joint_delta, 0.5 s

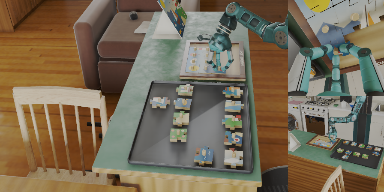R joints 56 17 82 40 -93 100, 361 -295 39, 0 0 -100, -88 -47 0, 21, tips 0 -19 152, 16 9 152, -16 9 152. Torso joints 748. Base. Camera 618 1096 879, 5 -82 -57, -100 0 -7

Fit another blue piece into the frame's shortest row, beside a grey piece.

R500500509500493506501t500499500i500500500m500501501 B500500500
